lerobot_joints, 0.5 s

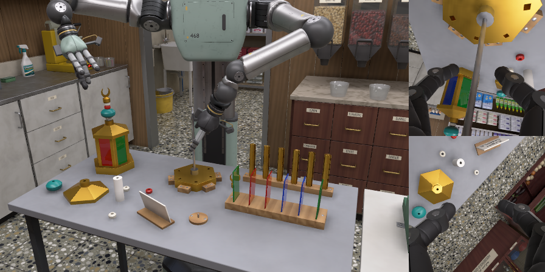R joints 132 75 -121 109 -70 21 91, 521 -359 1245, 26 35 -90, 74 52 42, 51, tips 0 -36 145, 23 101 131, 0 33 146, -23 101 131. L joints 84 28 -113 108 -40 2 -19, 406 -32 994, -15 -49 -86, 99 -11 -10, 43, tips 0 31 145, 23 -101 131, 0 -29 146, -23 -102 129. Torso joints 910. Base. Camera 1613 141 1489, -93 -10 -36, -10 99 -2
{"right_j1.pos": 132.0, "right_j2.pos": 75.1, "right_j3.pos": -121.5, "right_j4.pos": 109.0, "right_j5.pos": -70.1, "right_j6.pos": 21.3, "right_j7.pos": 91.3, "right_grip.pos": 41, "right_thumb_x.pos": 0.0, "right_thumb_y.pos": -35.7, "right_thumb_z.pos": 144.8, "right_index_x.pos": 23.0, "right_index_y.pos": 100.9, "right_index_z.pos": 130.7, "right_middle_x.pos": 0.0, "right_middle_y.pos": 33.3, "right_middle_z.pos": 146.0, "right_ring_x.pos": -23.0, "right_ring_y.pos": 100.9, "right_ring_z.pos": 130.7, "left_j1.pos": 83.8, "left_j2.pos": 27.7, "left_j3.pos": -113.1, "left_j4.pos": 107.7, "left_j5.pos": -39.9, "left_j6.pos": 2.3, "left_j7.pos": -18.9, "left_grip.pos": 34, "left_thumb_x.pos": 0.0, "left_thumb_y.pos": 31.4, "left_thumb_z.pos": 144.6, "left_index_x.pos": 23.0, "left_index_y.pos": -100.9, "left_index_z.pos": 130.7, "left_middle_x.pos": 0.0, "left_middle_y.pos": -29.4, "left_middle_z.pos": 146.2, "left_ring_x.pos": -23.0, "left_ring_y.pos": -102.3, "left_ring_z.pos": 129.5, "t1.pos": 910.3, "forward.pos": 0.0, "left.pos": 0.0, "turn_left.pos": 0.0}

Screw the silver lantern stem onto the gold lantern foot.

{"right_j1.pos": 131.9, "right_j2.pos": 75.2, "right_j3.pos": -121.5, "right_j4.pos": 109.1, "right_j5.pos": -69.9, "right_j6.pos": 21.1, "right_j7.pos": 91.3, "right_grip.pos": 41, "right_thumb_x.pos": 0.0, "right_thumb_y.pos": -36.0, "right_thumb_z.pos": 144.8, "right_index_x.pos": 23.0, "right_index_y.pos": 103.1, "right_index_z.pos": 129.4, "right_middle_x.pos": 0.0, "right_middle_y.pos": 33.7, "right_middle_z.pos": 146.1, "right_ring_x.pos": -23.0, "right_ring_y.pos": 103.1, "right_ring_z.pos": 129.4, "left_j1.pos": 75.4, "left_j2.pos": 24.2, "left_j3.pos": -117.3, "left_j4.pos": 97.3, "left_j5.pos": -33.4, "left_j6.pos": 1.5, "left_j7.pos": -27.1, "left_grip.pos": 34, "left_thumb_x.pos": 0.0, "left_thumb_y.pos": 31.6, "left_thumb_z.pos": 144.6, "left_index_x.pos": 23.0, "left_index_y.pos": -103.2, "left_index_z.pos": 128.5, "left_middle_x.pos": 0.0, "left_middle_y.pos": -29.5, "left_middle_z.pos": 146.1, "left_ring_x.pos": -23.0, "left_ring_y.pos": -102.5, "left_ring_z.pos": 129.8, "t1.pos": 912.2, "forward.pos": 0.0, "left.pos": -0.1, "turn_left.pos": 0.0}
